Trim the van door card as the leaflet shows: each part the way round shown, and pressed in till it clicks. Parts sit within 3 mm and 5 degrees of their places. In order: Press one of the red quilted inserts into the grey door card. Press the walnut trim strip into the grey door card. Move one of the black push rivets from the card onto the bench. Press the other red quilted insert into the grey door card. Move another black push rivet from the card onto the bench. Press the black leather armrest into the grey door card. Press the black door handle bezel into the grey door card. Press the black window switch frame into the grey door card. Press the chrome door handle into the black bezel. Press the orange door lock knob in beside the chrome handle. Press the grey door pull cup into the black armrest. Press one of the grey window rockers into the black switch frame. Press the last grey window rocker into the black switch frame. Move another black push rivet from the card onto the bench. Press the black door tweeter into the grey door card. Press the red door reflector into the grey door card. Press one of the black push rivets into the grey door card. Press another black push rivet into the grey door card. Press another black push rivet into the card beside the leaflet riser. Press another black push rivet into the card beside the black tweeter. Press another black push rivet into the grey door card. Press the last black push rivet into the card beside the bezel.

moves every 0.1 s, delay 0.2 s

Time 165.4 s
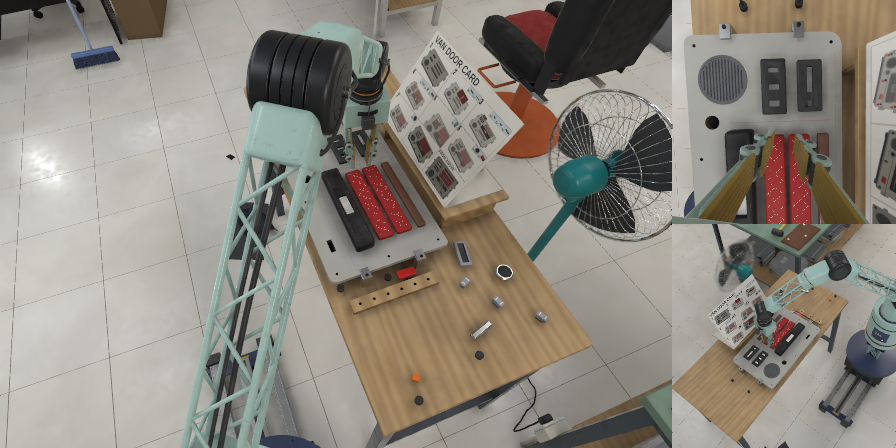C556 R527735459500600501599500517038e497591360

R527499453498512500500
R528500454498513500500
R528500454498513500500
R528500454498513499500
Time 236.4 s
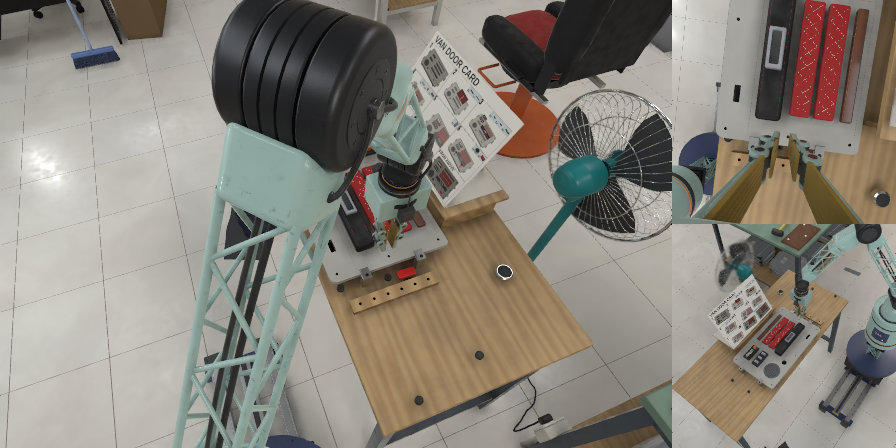C556 R542733383500600502593500537018e504558315

R504523490
R501516497
hold
R500501500
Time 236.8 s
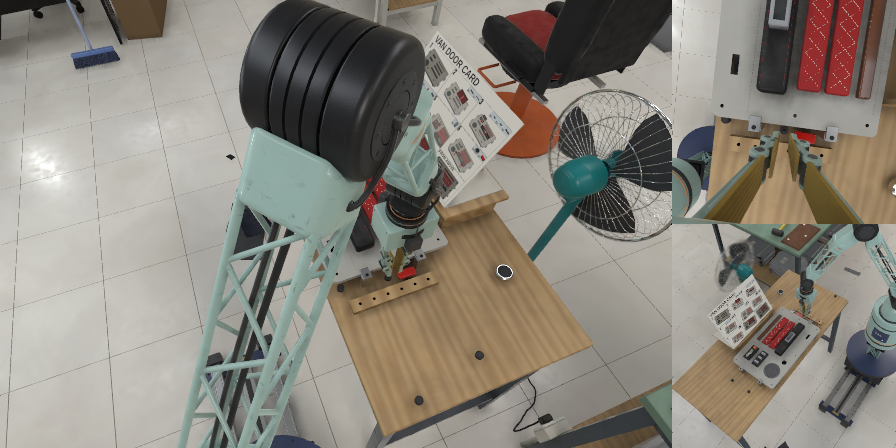C556 R544743375500600501593500537018e509562318

hold
hold
R500506499
R501512498
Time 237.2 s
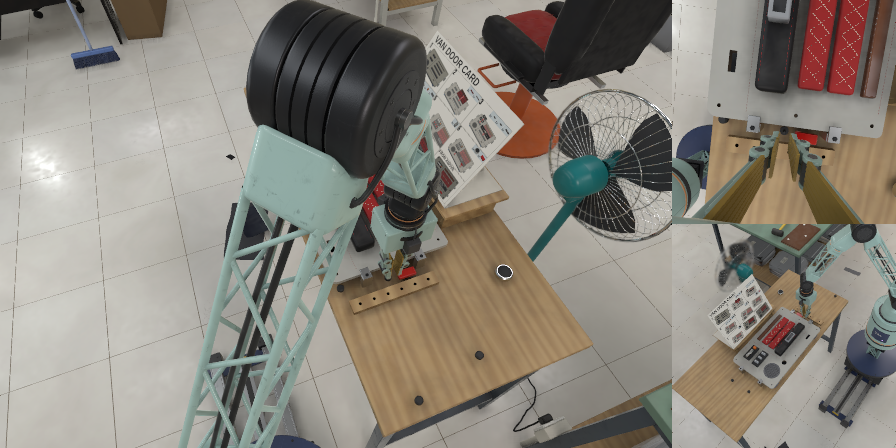C556 R544743375500600500593500537018e508562319

R501516499
R500514499
R500512500
R499509499
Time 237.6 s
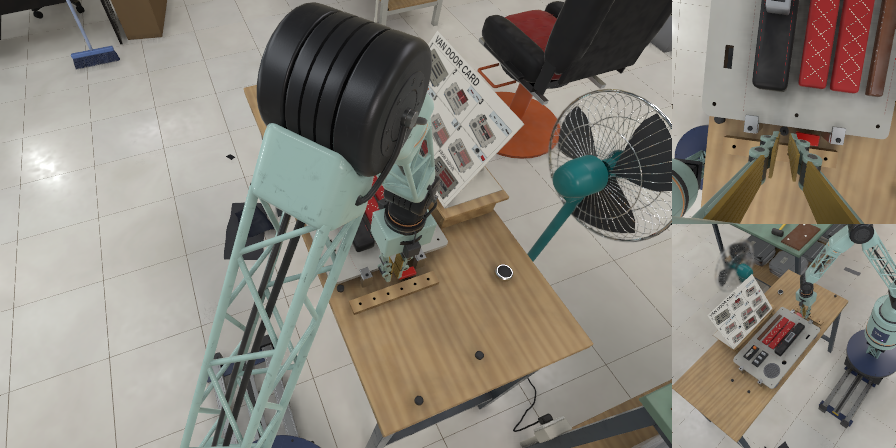C556 R544749375500600500593500537018e511565322

R499507500
R500504500
R501502500
hold
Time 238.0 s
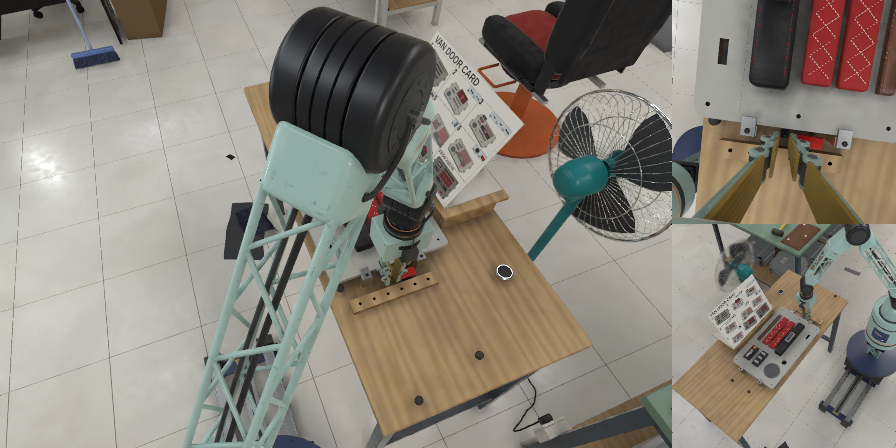C556 R544752375500600500593500537018e512566324

hold
R499500500500500500482
hold
R500500500
hold
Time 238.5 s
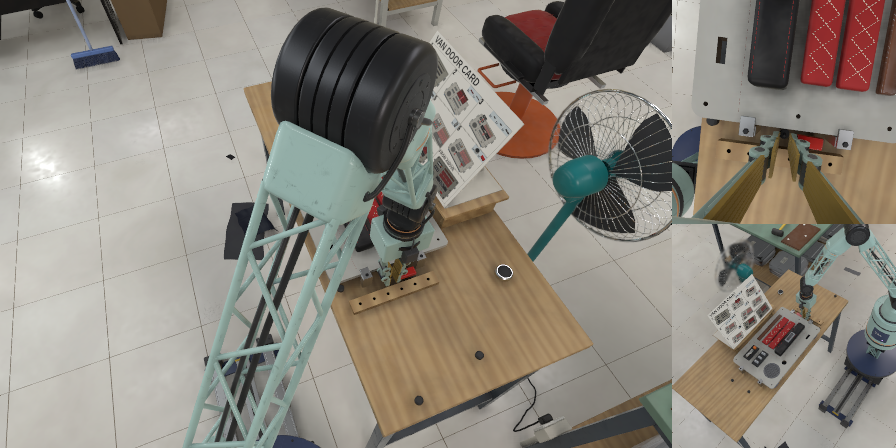C556 R544753375500600500593500537018e512566324

hold
hold
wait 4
R500498500
R500495500
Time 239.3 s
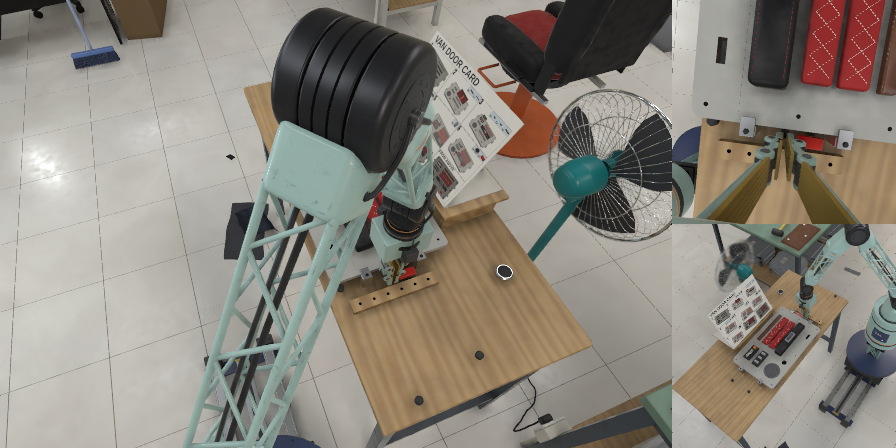C556 R544753375500600500593500537005e512566324

R500491498
R501488497
R504487496
R507488496
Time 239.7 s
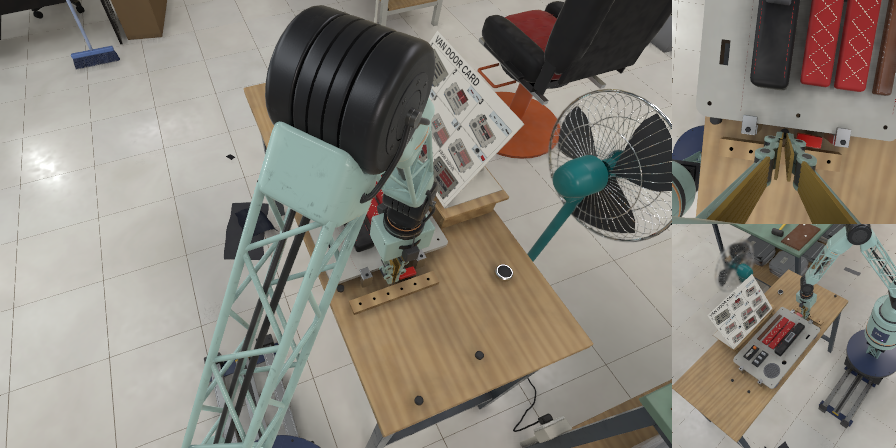C556 R544749374500600500593500537005e511564321

R515491498
R523495502
R530498507
R532500511
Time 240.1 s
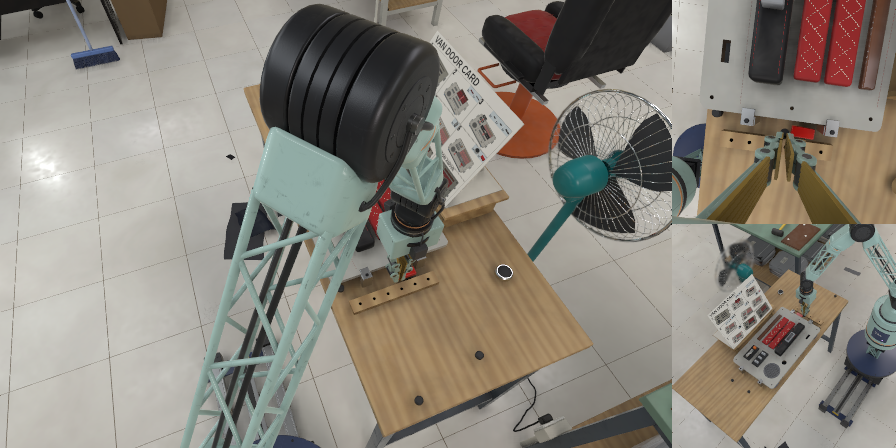C556 R551745374500600500593500537005e513563318

R531501512
R527502511
R519503507
R511505504
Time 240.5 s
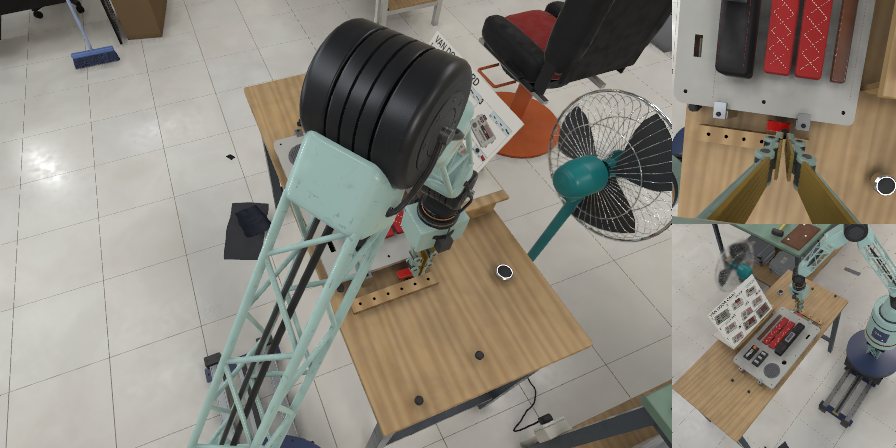C556 R564745378499600499593502537005e521568321

R504508502
R500509501
R499508500
R499507500
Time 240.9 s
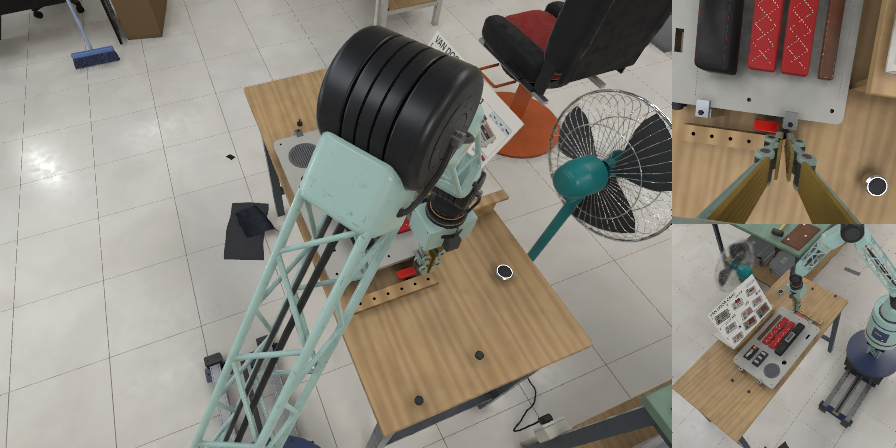C556 R567748380500600500593500537005e523570323

R498504500
R497502499
R496500499
R494500499
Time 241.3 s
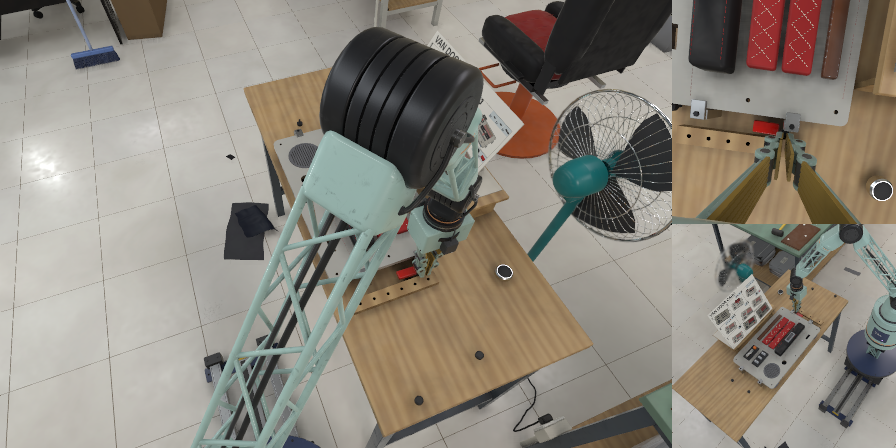C556 R566750379500600500593500537005e523571324

R493499498
R492500498
R491500498
R491500498
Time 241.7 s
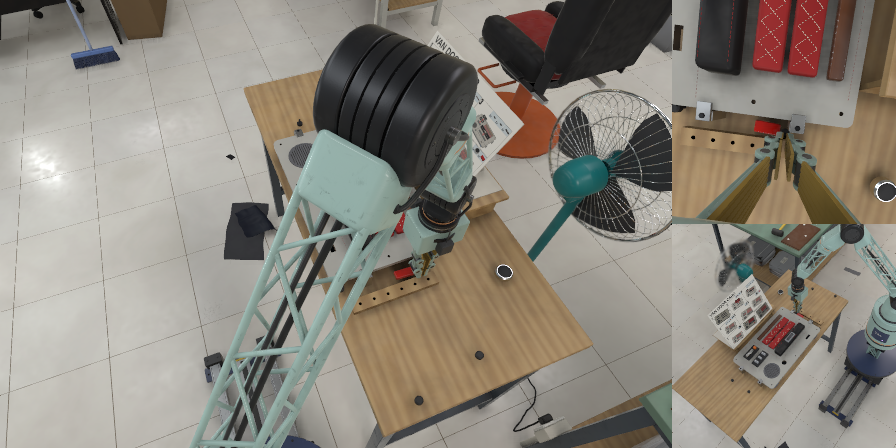C556 R563750379501600500593500537005e521570324

R492500498
R492500498
R492500497
R493500497
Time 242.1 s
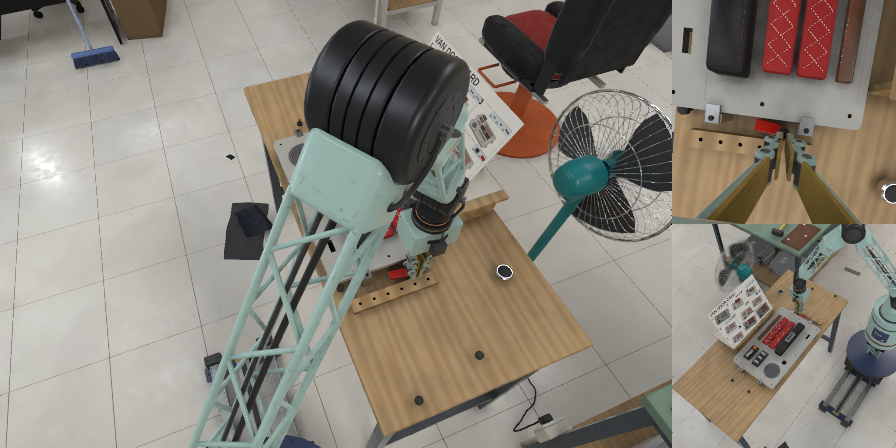C556 R559750378501600500593500537005e519569323

R496500499
R498500500499500501500
R501498500
R504496500
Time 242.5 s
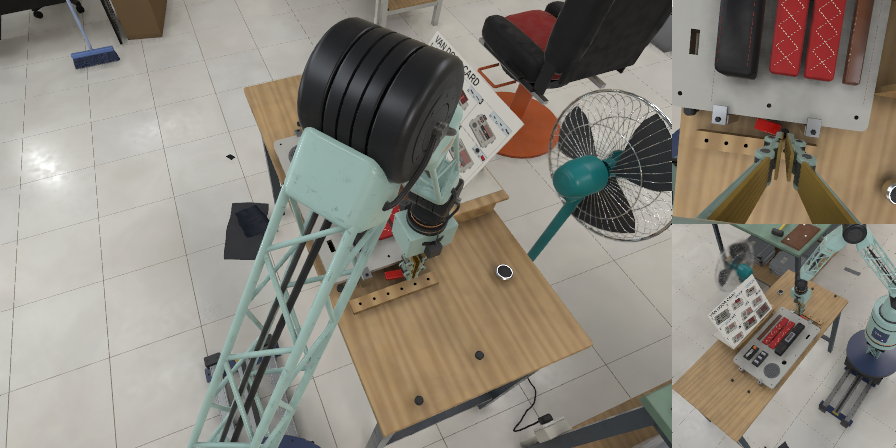C556 R557750377500600499593500537005e518568323

R504490500
R503487500
R501490500
hold
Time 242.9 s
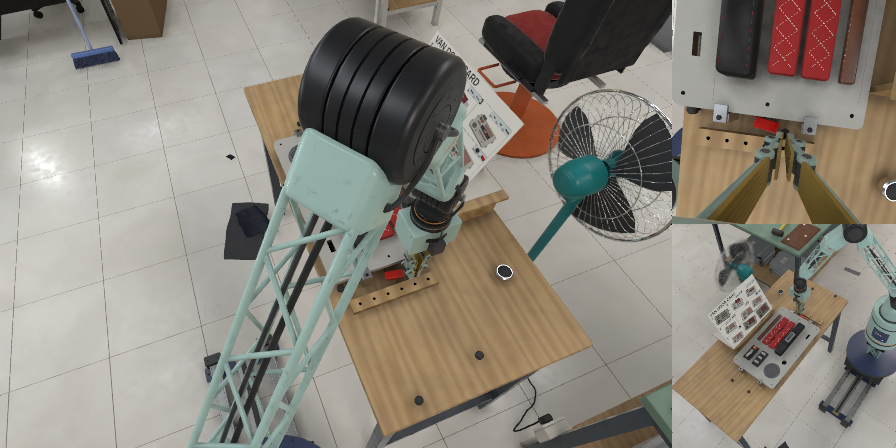C556 R558746377500600499593501537005e518567321

hold
hold
R501491494
R503482486
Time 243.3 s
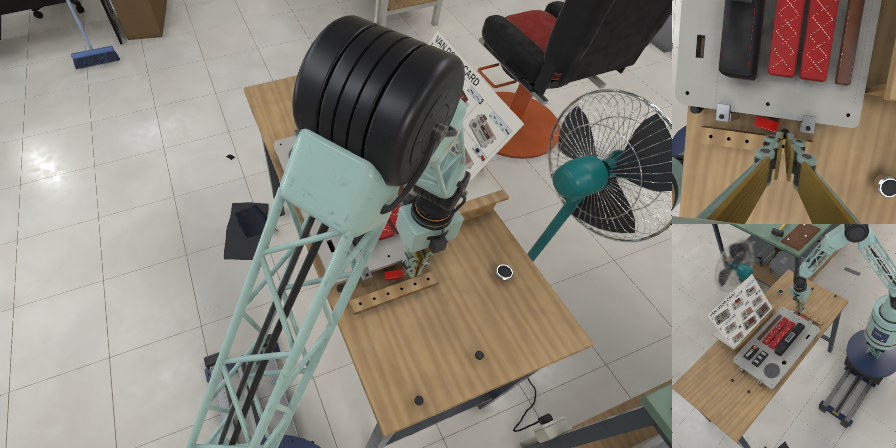C556 R559746377500600499593501537005e517566321

R506481472501500500500
R510488461
R511493454
R511497453
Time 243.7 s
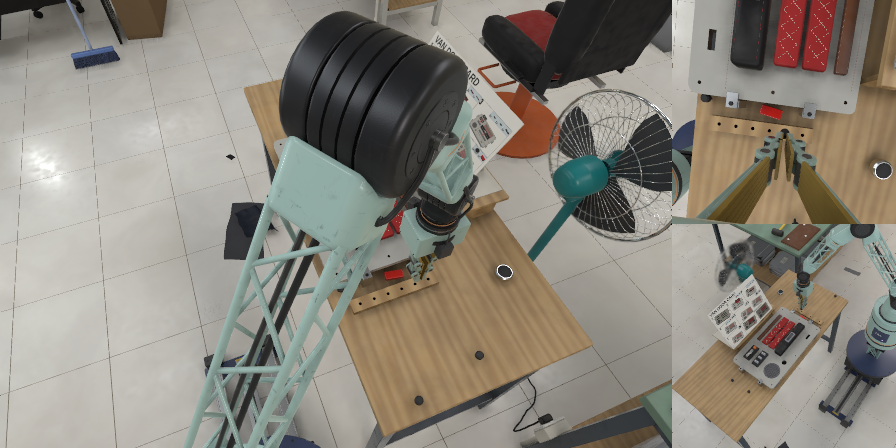C556 R561739366500600501593500537005e516560310

R511501452
R511503452
R511508454
R510513457
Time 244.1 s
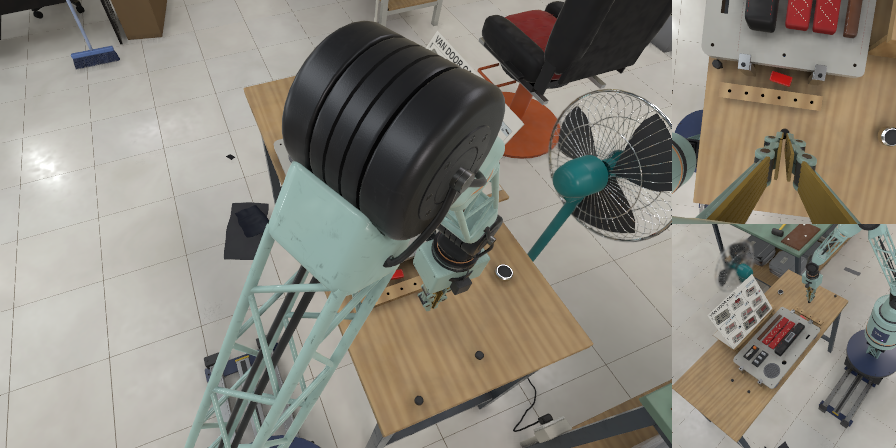C556 R566739345499600502593500537005e519556298

R509519466
R506522477
R503522488
R501517496
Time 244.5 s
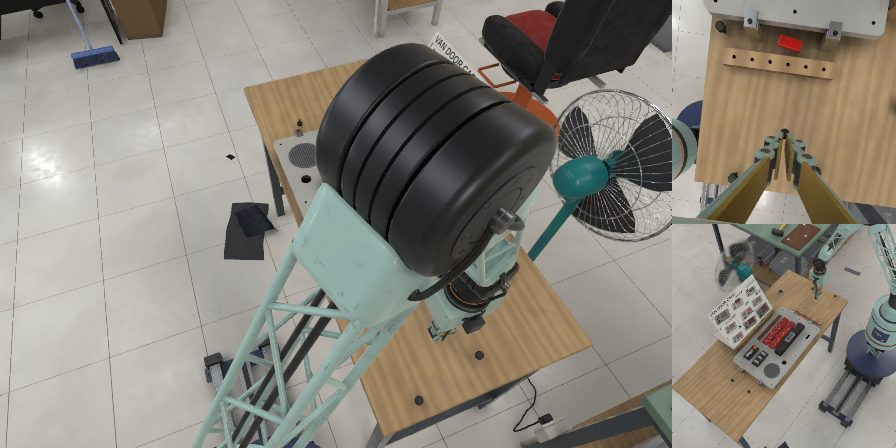C556 R570746330499600501593500537005e526558294

R500508500
hold
R500500500
hold
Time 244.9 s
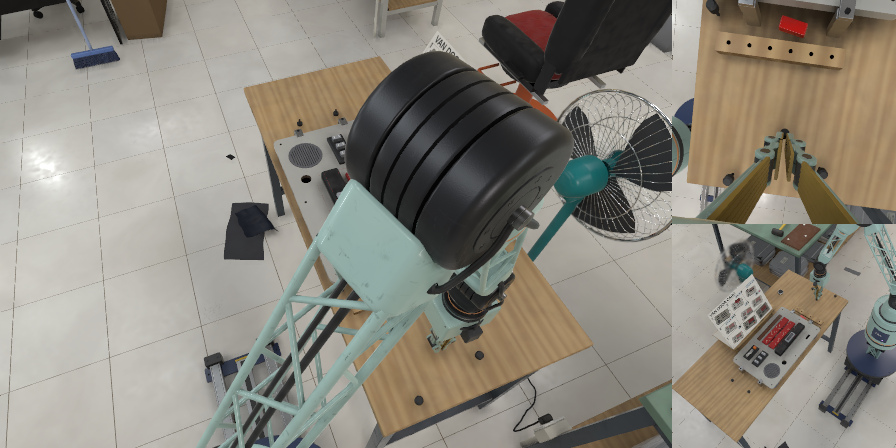C556 R570751329500600500593500537005e529560297

hold
hold
R500501500
R500503500
R500504500
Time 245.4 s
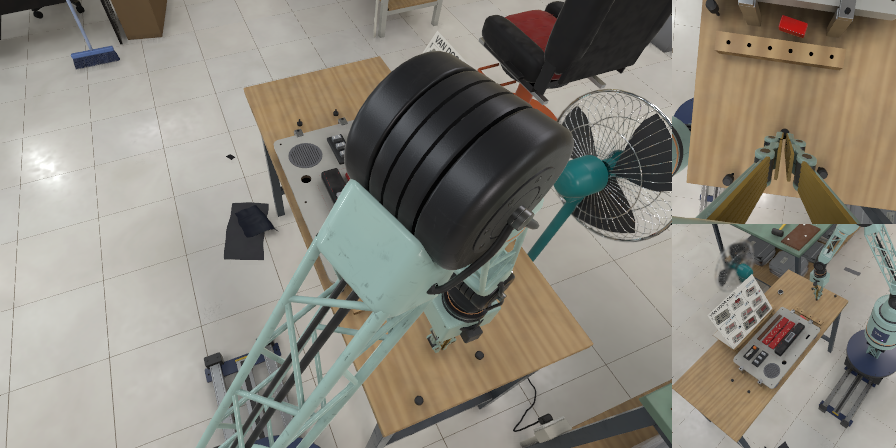C556 R570751329500600500593500537005e529560297

R500505500
hold
hold
R500500500
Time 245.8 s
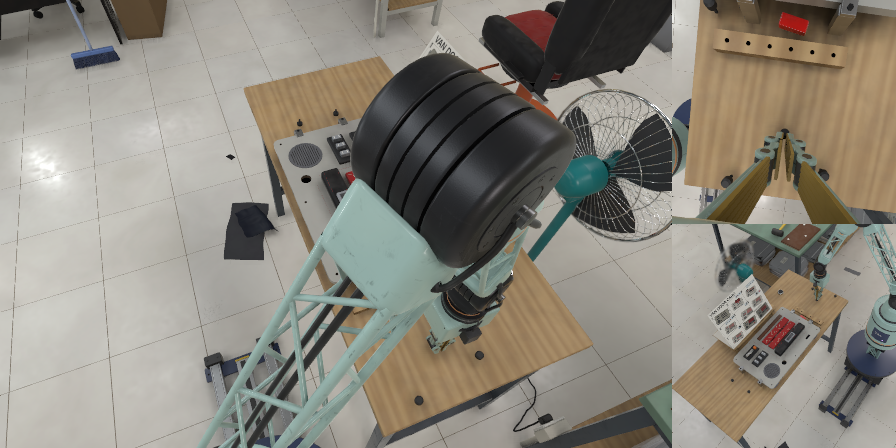C556 R570753329500600500593500537005e531561298

hold
hold
R500500500500500500526
R500500500
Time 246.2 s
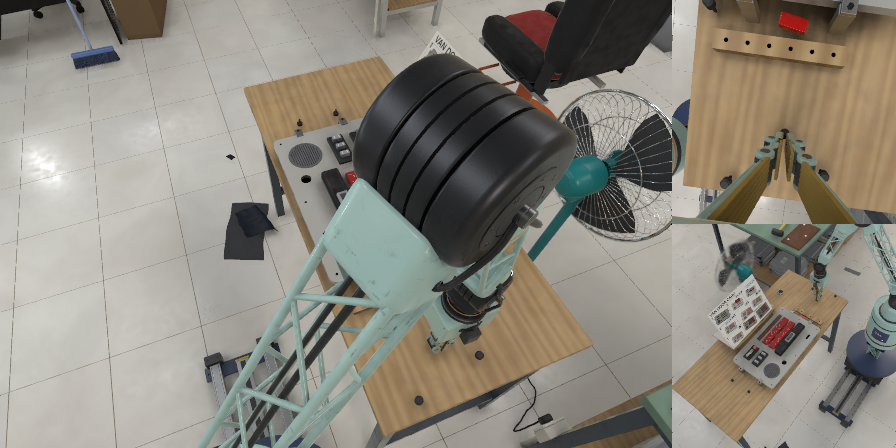C556 R570753329500600500593500537005e531561298

hold
hold
hold
hold
R500493500
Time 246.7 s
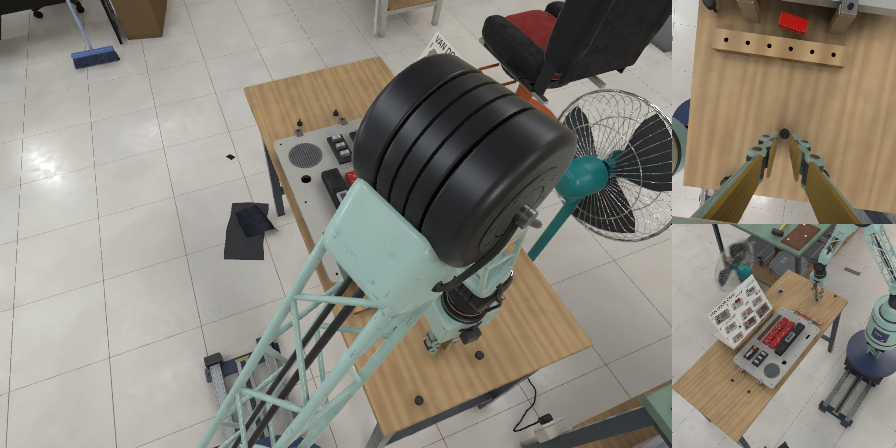C556 R570753329500600500593500537032e531561298

R500481500
R505470505500500500536
R514466514
R524471524
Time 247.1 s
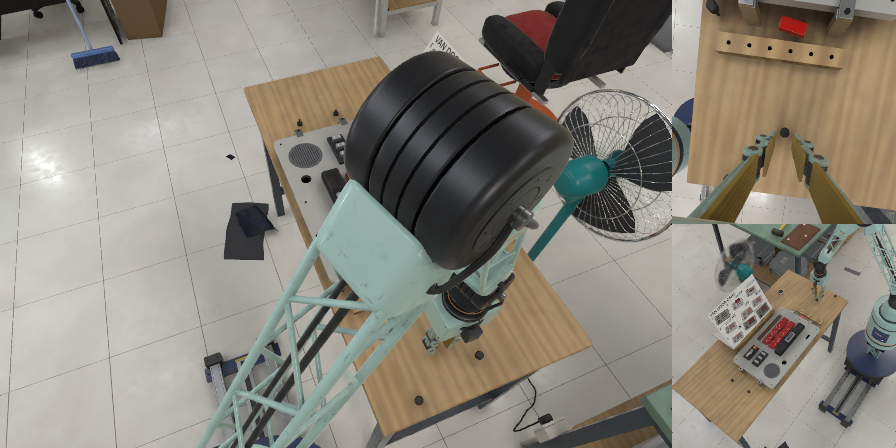C556 R571745330500600500593500537034e526557294

R533481532
R538492537
R539498538
R539501538
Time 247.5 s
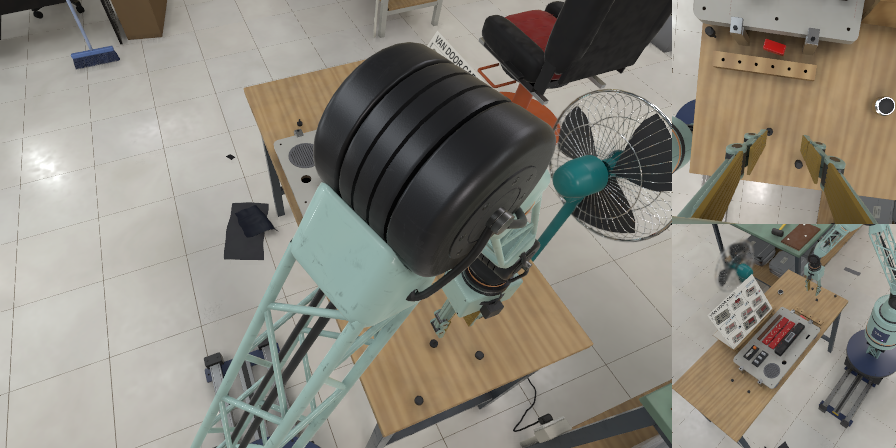C556 R582736341500600500593500537068e527559297

R539502537
R539502538
R538501538
R538501538
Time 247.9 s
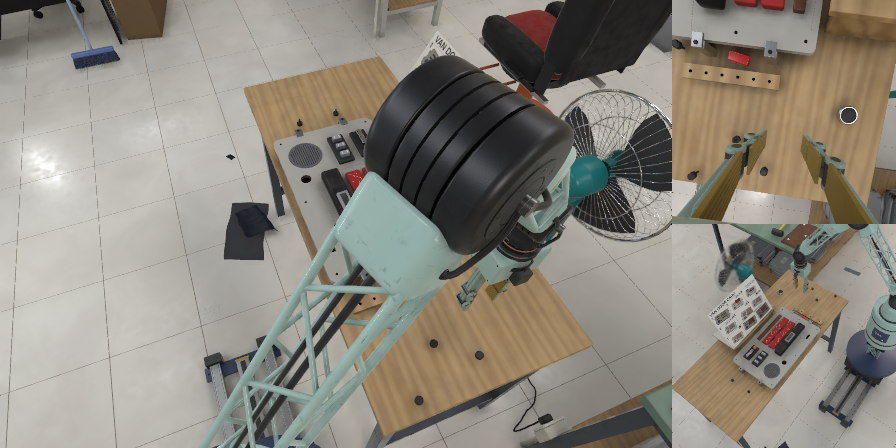C556 R598736357498600498593502537068e537568306

R539502538
R536504535
R531508530
R522512521
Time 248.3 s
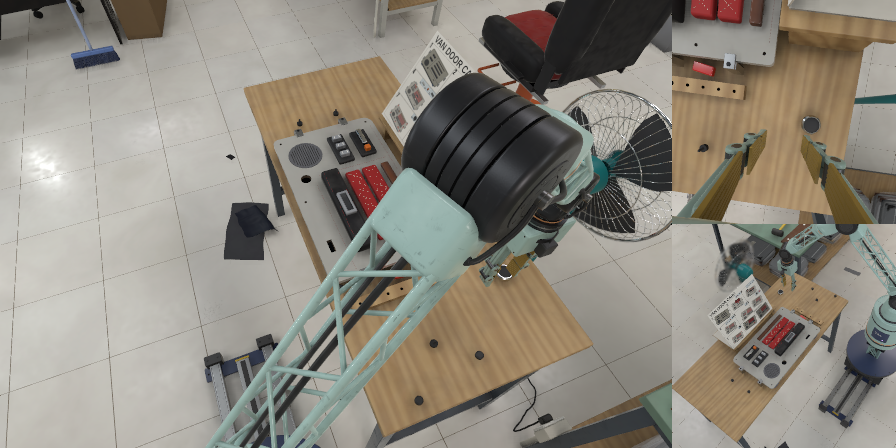C556 R615736373498600498593502537068e546580316

R512516511
R504512504
R501506500
hold
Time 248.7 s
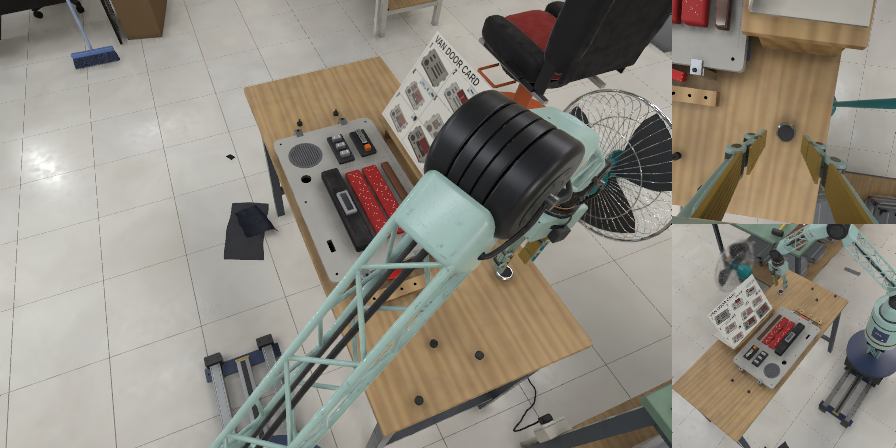C556 R622741381498600498593502537068e551587320

R500500500
hold
hold
R499511501
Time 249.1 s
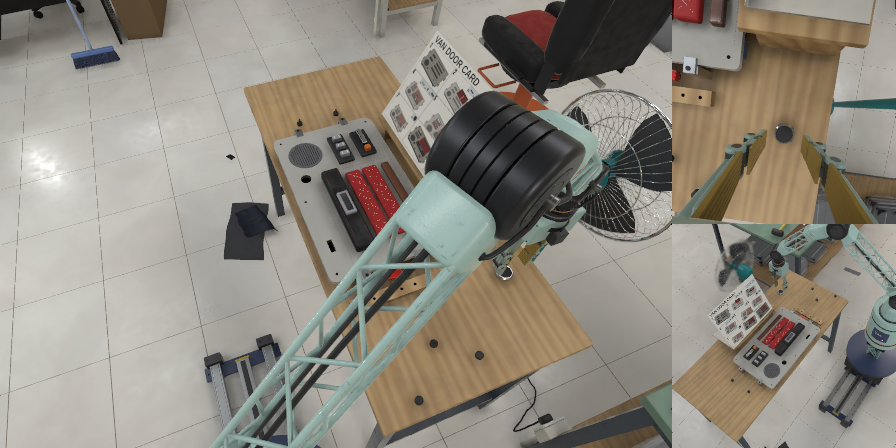C556 R622742381500600500593500537068e551586320

R499521501
R500525501
R500520500
R500515500
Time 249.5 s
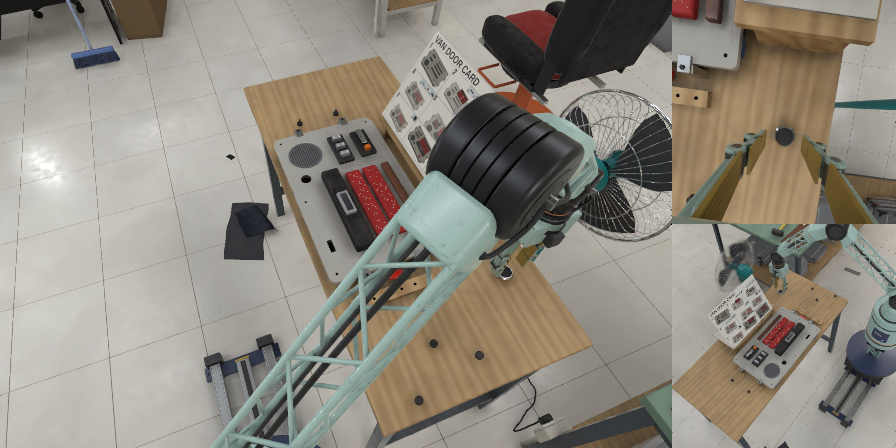C556 R622748381499600499593501537068e553589322

R500510500
R500503500
hold
hold
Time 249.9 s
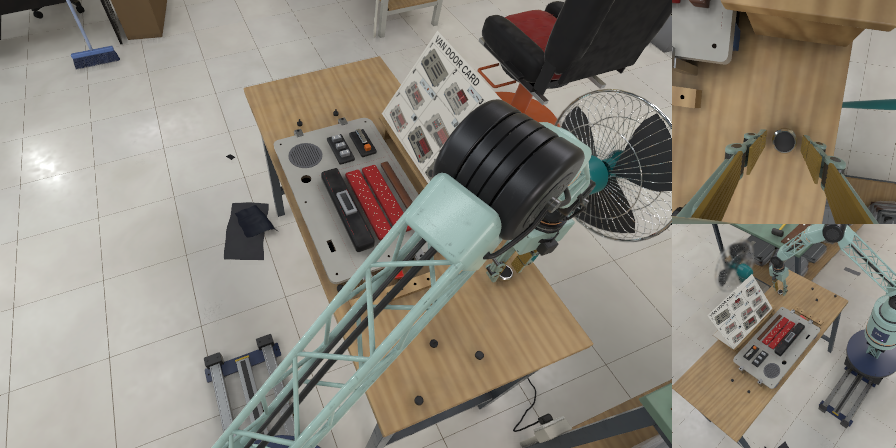C556 R622753381500600500593501537068e555592324

R500500500500499499467
hold
R500500500500500500500
hold
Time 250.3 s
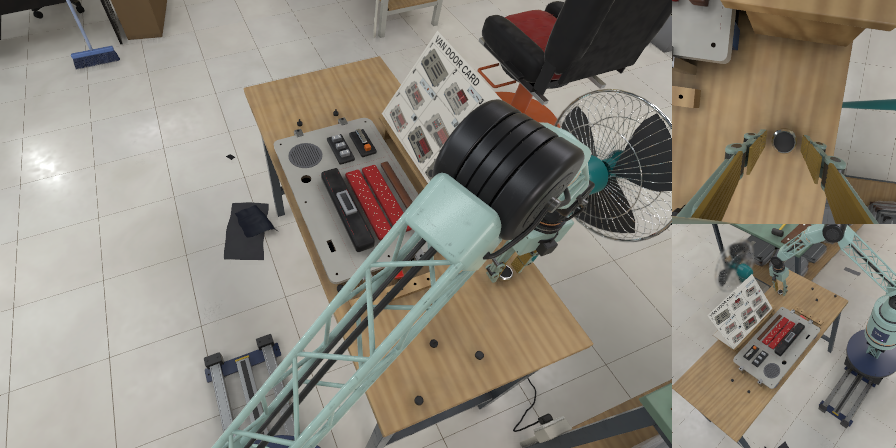C556 R622754381501600500593500538065e554591324

hold
hold
hold
hold
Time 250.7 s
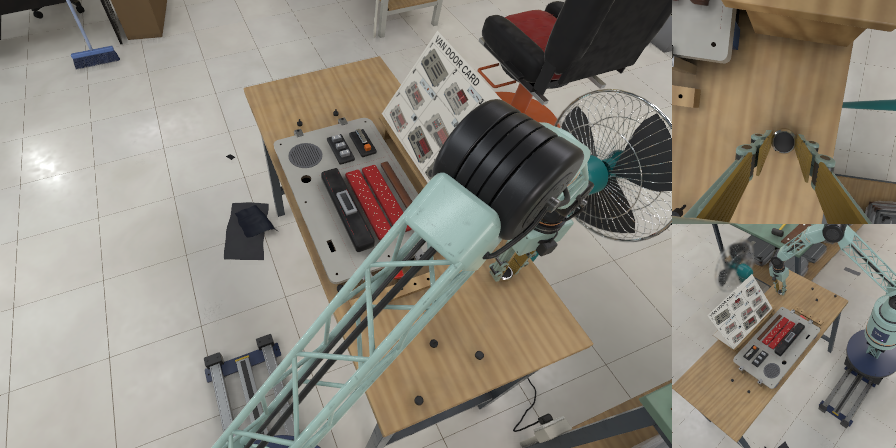C556 R622754381500600500593500538046e555591324

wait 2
R499487501
R498473502
R490460505
R482459509
R471461516499499500500
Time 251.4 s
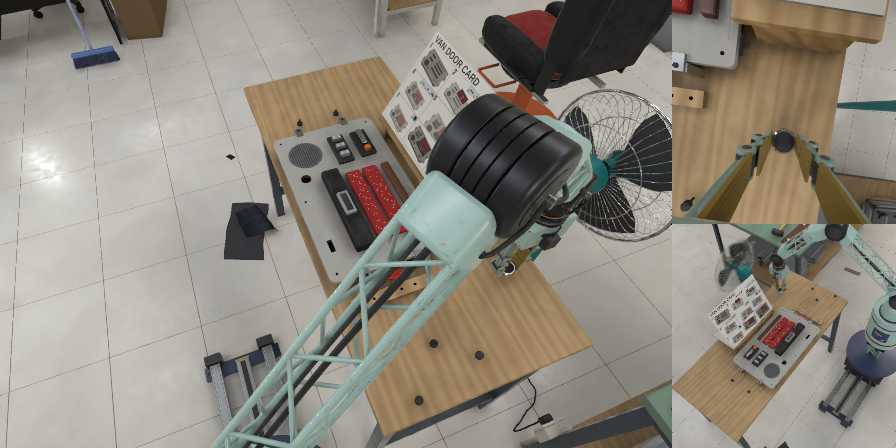C556 R621744382501600500593499538046e550586321

R464470521499498501500
R458480523499498501500
R455485524499497502500
R453490525500497501500
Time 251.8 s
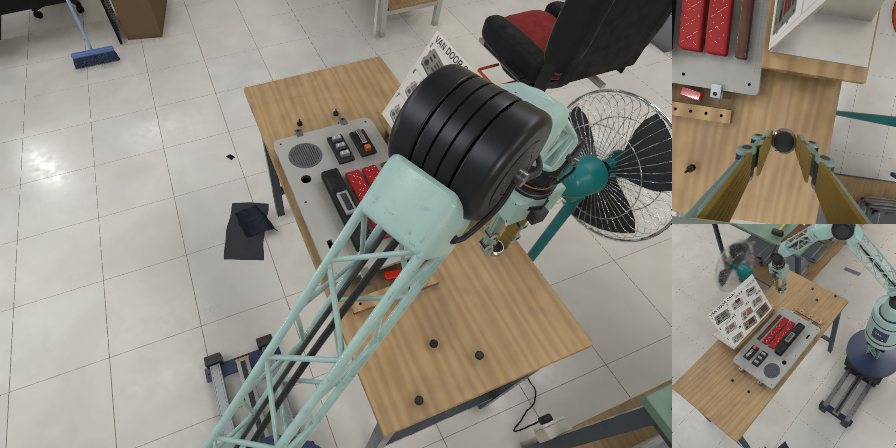C556 R606730390502600500592499539046e537577321

R454493526500498502500
R453497526500498502500
R453499526500497502500
R452499526501497501500
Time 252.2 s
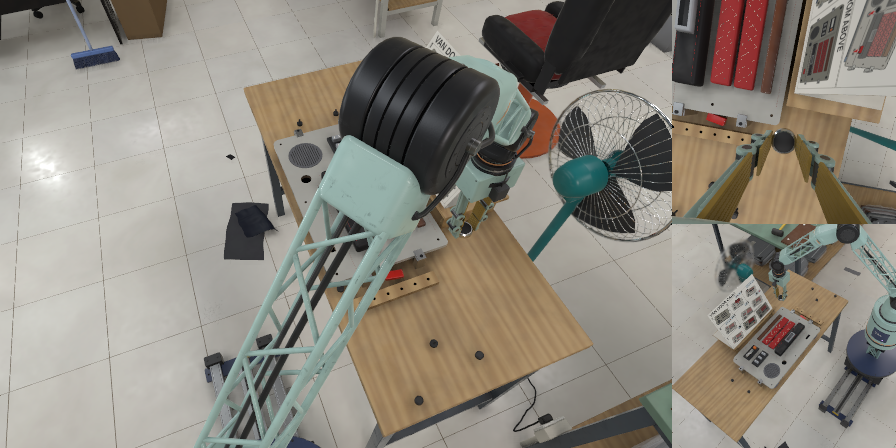C556 R583726403501600499590499543046e525573326

R453500526501497501500
R453501526501497502500
R453501526501497502500
R453500525501497502500
